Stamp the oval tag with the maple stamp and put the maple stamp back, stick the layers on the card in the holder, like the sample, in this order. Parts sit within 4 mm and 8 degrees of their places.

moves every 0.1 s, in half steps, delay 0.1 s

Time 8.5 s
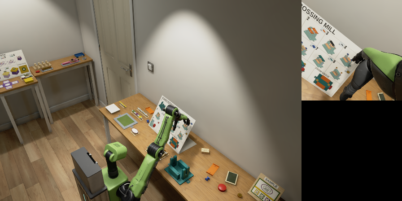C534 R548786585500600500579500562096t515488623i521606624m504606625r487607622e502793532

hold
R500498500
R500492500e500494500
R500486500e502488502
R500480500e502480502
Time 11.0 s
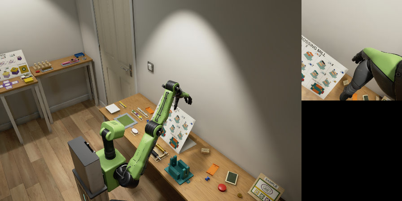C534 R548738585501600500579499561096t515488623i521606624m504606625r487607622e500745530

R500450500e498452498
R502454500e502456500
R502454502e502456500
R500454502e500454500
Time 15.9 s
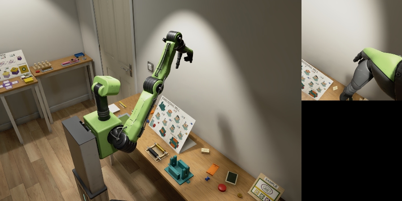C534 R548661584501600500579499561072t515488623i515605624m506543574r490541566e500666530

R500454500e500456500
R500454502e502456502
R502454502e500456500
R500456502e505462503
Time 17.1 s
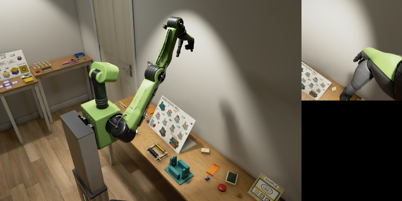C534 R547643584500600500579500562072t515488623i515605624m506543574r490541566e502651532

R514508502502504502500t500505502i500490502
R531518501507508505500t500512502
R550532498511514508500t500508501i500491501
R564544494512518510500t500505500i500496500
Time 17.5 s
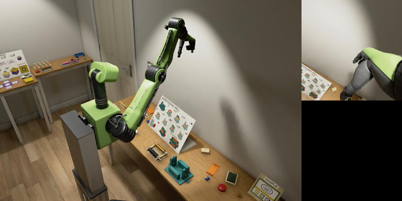C534 R550645585499600502581500559062t515493624i515597625m506543574r490541566e504653532

R571552491514520510500t500503500
R573556488514522510500t500504501i500496501m500500499
R570558485514524510500t500514501i500485501m500500497r500500498
R566560481513524508500t500503500i500496500m500500499r500499500
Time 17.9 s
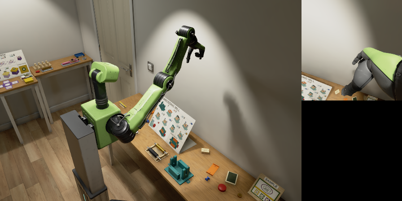C534 R565655583492599513588501547053t515500625i515593626m506544574r490541566e515664532

R563564478511524508500t500510500i501491500m500500499r500500498
R563566476511524508500t500493499i500510499m500500502r500500501
R562566472511524506500
R559568466509524507500
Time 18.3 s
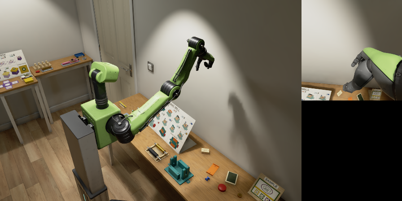C534 R578669580489597523595503530041t515508625i516584626m506543573r490540564e524678531

R553570463509526505500
R551572462509526505500
R546574458509526503500
R544574457507526503500
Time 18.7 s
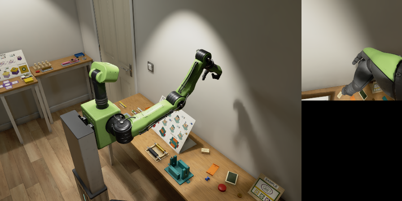C534 R590683573491594532599505512053t515501625i515593625m506544574r490540566e532694528

R539574453507526503500
R537574450506526501500
R532578444504526499500
R527582441504526499500
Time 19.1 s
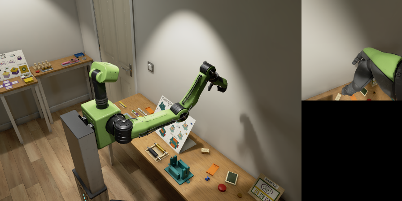C534 R599699563496592539600507493053t515500625i515593625m506544574r490540566e536710522

R527586439504528499500
R527590441504528497500
R527594441502526498500
R525596443501524496500
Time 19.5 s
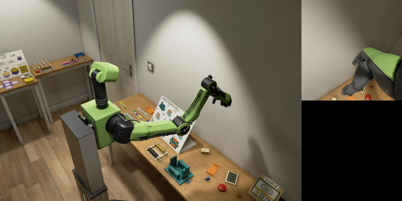C534 R605717551506591541596506474053t515500625i515593625m506544574r490540566e537728513

R523598444501522496500
R521598442499522494500
R517596441499520494500
R510594438499520492500
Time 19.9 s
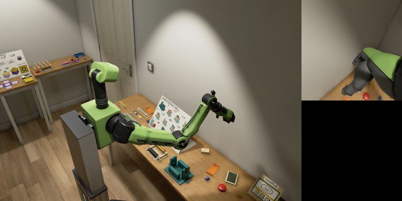C534 R611738539515590540591503458053t515500625i515593625m506544574r490540566e535745501

R506594434499518492500
R502592433498516490500
R493590432498514490500
R487588431498512490500
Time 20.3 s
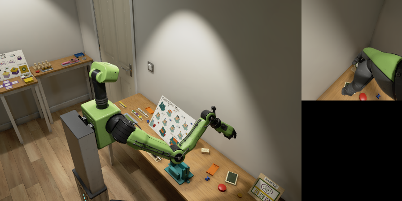C534 R613758525526589537584497446053t515500625i515593625m506544574r490540566e528758487

R481582434498510488500
R476578435498506488500
R470574438496504490500
R464570441498502490500
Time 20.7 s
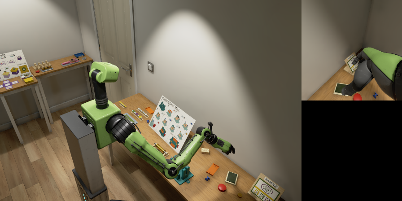C534 R610776511536587533579490440053t515500625i515593625m506544574r490540566e518768468

R460562450499500492500
R459554458499496494500
R465540471501496496500
R475526482502496498500
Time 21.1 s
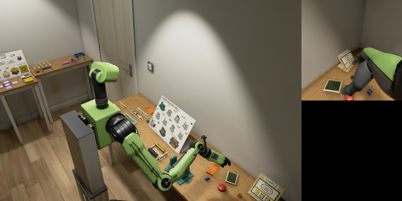C534 R602789500541585532579484441053t515500625i515593625m506544574r490540566e508770451

R489514492
hold
hold
R498500502
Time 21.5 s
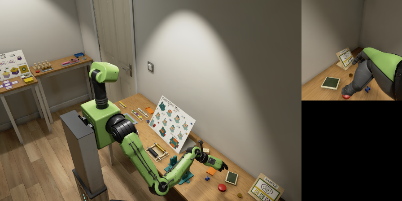C534 R599793497542584534580484442053t515500625i515593625m506544574r490540566e505769445

B499500501
B492500511
B480500528
R498496500 B468499546
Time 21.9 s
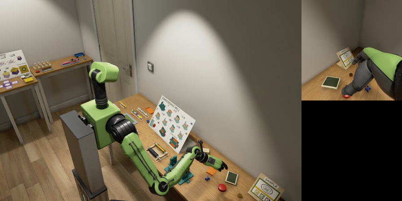C534 R598793498541585534580484442053t515500625i515593625m506544574r490540566e504769445

R494494499 B461498555
B461498555
B468499544
B481499527
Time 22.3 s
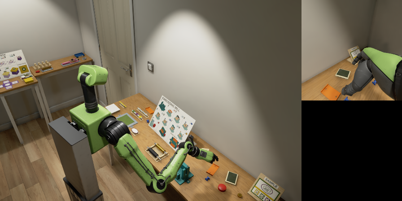C534 R586792515536584540588484455053t515500625i515593625m506544574r490540566e501770449

B496500511
R505504503 B513500507
B530500514
B544501524
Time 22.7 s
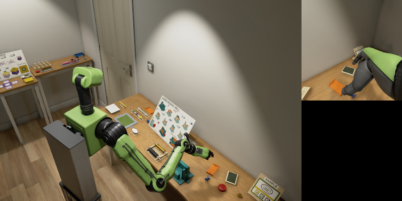C534 R582792522534584542590484460053t515500625i515593625m506544574r490540566e502769452

R506504509 B553501530
B556501532
B554501531
B546501527
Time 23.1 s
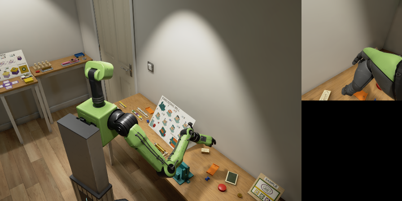C534 R593793553530585544593484467053t515500625i515593625m506544574r490540566e517769476

B534501520
B518500510
hold
hold
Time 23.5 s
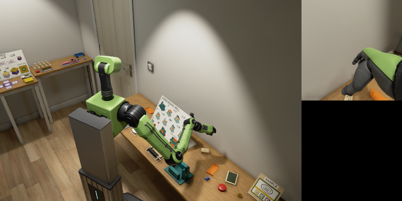C534 R599793577527585545595484473053t515500625i515593625m506544574r490540566e528769495

R497496492
hold
hold
hold
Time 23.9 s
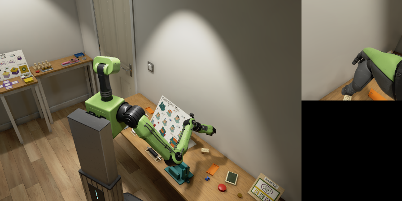C534 R598793575528584546595484473053t515500625i515593625m506544574r490540566e528769494

hold
R498502498
R500518500500500502500
R500538502501498504500
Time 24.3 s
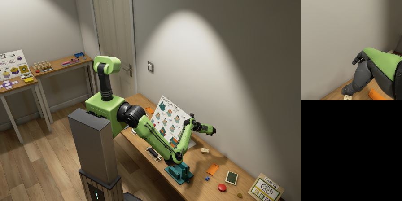C534 R598793575528584546595484473053t515500625i515593625m506544574r490540566e527769494

R500564502501496508500
R500584500502496510500
R500594500502496510500
R500598500502496510500
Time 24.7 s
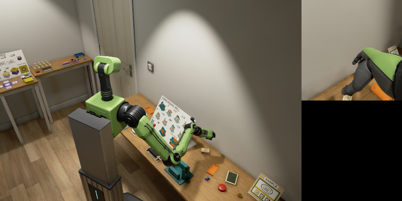C534 R598806575522585547596489474053t515500625i515593625m506544574r490540566e524773496

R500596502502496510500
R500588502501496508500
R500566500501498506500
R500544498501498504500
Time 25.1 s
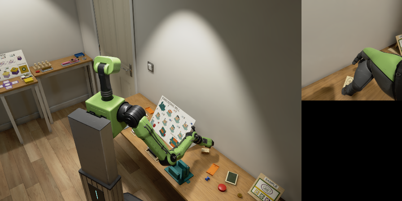C534 R598826576515586548597496477053t515500625i515593625m506544574r490540566e519778501

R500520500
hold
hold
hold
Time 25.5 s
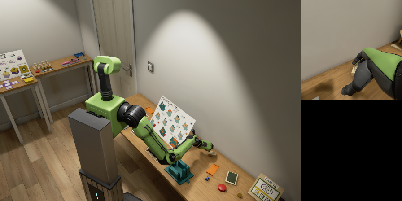C534 R598832576513586549598498478053t515500625i515593625m506544574r490540566e518779503

R513502490498504500500
R529504481498506498500
R544514473500508498500
R550524470500510500500
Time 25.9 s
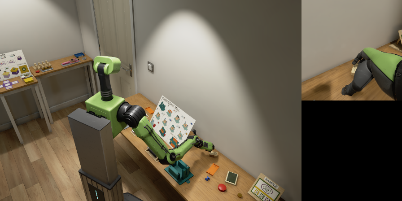C534 R601832574514587548597497476053t515500625i515593625m506544574r490540566e519778504

R537532478
R519534489500504502500
R505530495
R501524496498500502500
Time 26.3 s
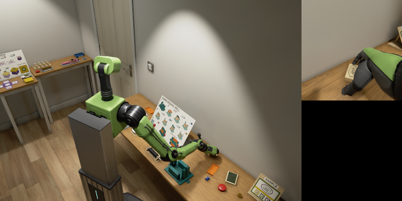C534 R608839570516586548596498472053t515500625i515594625m506544574r490540566e522776508

R498522498i499496501
Ri498494501
Ri498493501
Ri497492501
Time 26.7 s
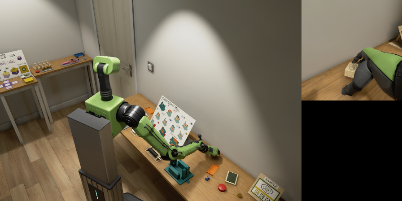C534 R609840569516587547596497472055t515501625i517597625m506544574r490540566e523776509

hold
Ri497492501
Ri497491501
hold
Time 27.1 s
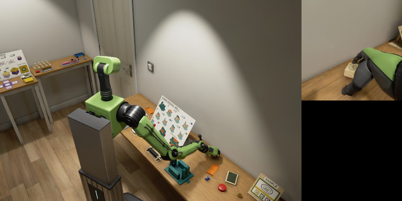C534 R610840569517587547596497472054t515501625i516596625m506544574r490540566e523776509

Ri497490501
Ri497490501m500500501
R490514504
R490506502i497490501
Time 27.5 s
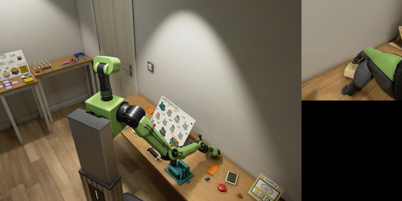C534 R610840569517587547596497472054t515501625i515595625m506543574r490540566e523776509

R497488505500502500500i500501500
R498478502i502506500
R498474500500502498500i502506499
R500472498i501504499
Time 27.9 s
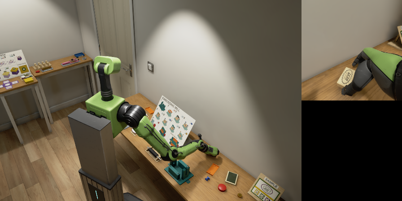C534 R609839569516587547596498471051t515500625i514590626m506543575r490540566e523776508

R502476498500500498500
Rm500500499
hold
R500500502500500500500
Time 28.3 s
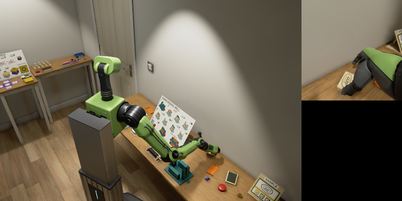C534 R609834569518587546596496471053t515500625i515593625m506544575r490540566e523776505

R500500502
R498500502
R493502505502502502500
R489504508503502504500
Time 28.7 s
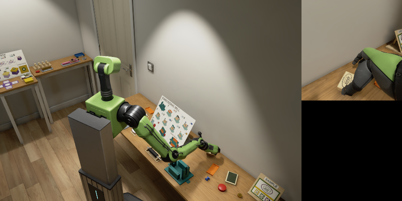C534 R609834569518587546596496471053t515500625i515593625m506544574r490540566e523776506

R489510510503502504500
R491518507503502504500
R497528505503502506500
R500530502
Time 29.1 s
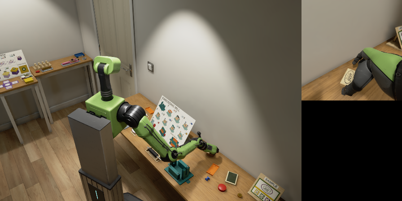C534 R607836571516586548595499469053t515500625i515593625m506544574r490540566e522777507

R500526500501500504500
R500518498
R500506500
hold
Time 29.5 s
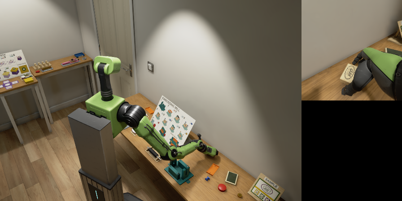C534 R607842571514586548595502468053t515500625i515593625m506544574r490540566e522777511

hold
Rt500504500i501494500
hold
Rt500504500i500494500
Rt500504500i500494500
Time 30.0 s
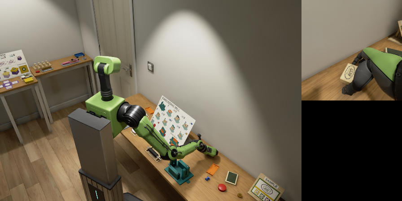C534 R607842571514586548595502468048t515503625i515589625m506544574r490540566e522777511

Rt500504500i500494500
Rt500504500i500494500
Rt500504500i500494500
Ri500495500
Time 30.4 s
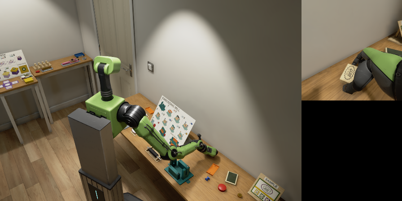C534 R607842571514586548595502468040t515508625i515582625m506544574r490540566e522777511

Rt500499500i499500500
Rt500507500i500493500r500500499
Rt501516499i502484498m500500497r500500497
Rt501524497i503477496
Rm500500497r500500497
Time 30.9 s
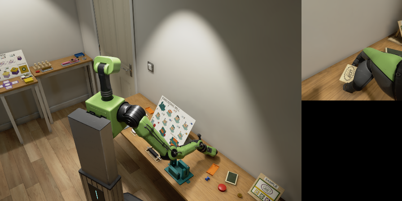C534 R607842571514586548595502468036t515510625i515578625m506544572r490541564e522777511

Rt501525496i502476495m500500497r500500497
Rm500500497
Rm500500497r500500497
hold
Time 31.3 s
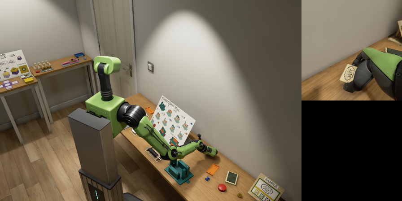C534 R607842571514586548595502468035t515511624i515578625m506544568r490541560e522777511

R500492500500500500500m500500497r500501497
R500474500500502498500
R504458487500506498500t502524497m500500497r500501498
R514448461497512496500
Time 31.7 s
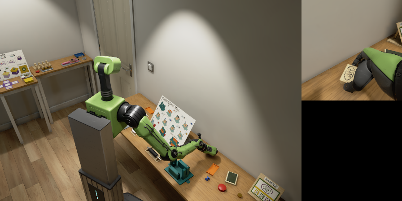C534 R607838571516586548595501467035t515511624i515578625m506544565r490541557e522777509

R523454440495518497500
R528472433498524500500m500501499r500501499
R528488433498528502500
R529494429498528502500
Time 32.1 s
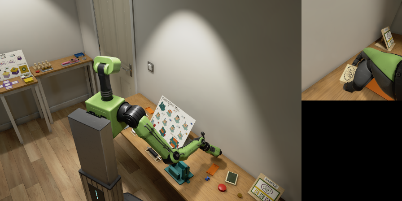C534 R612831558523587544589500454035t515511625i515578625m506544563r490542556e525774501

R529492429498526500500
R529490427498524498500
R529490425498524498500
R531492426498524498500
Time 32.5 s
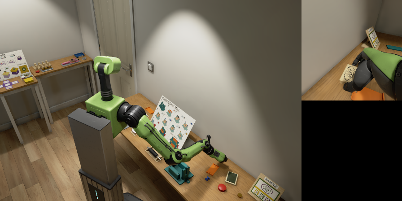C534 R619829543531587537578499438035t515511625i515578625m506545563r490543556e528770496

R531492426497524496500
R529490427497524496500
R529490429499524496500
R528492431499524496500
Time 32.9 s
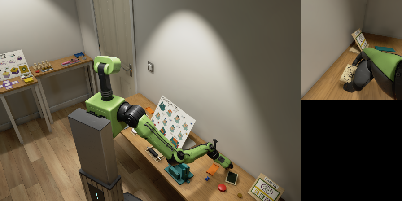C534 R626828527539587530566496425035t515511625i515578625m506545563r490543556e530766492

R523492440499520496500
R517494457499514496500
R510494474500508498500
R504496489
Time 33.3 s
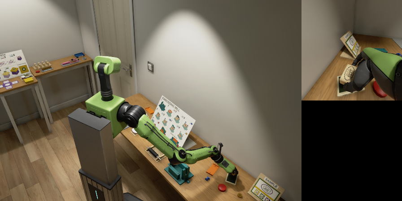C534 R631827515544586525556495417035t515511625i515578625m506545563r490543556e533763492

R499498496500502500500t503524497
hold
hold
hold
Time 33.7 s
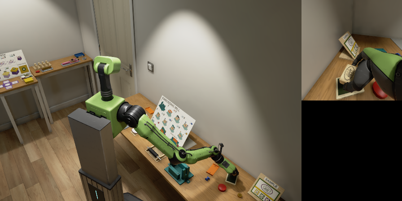C534 R631827514545586524555495417035t516511625i515578625m506545563r490543556e533763492

R500508498502500500500
R499520496502500502500
R499532494505500503500
R499540494505502503500
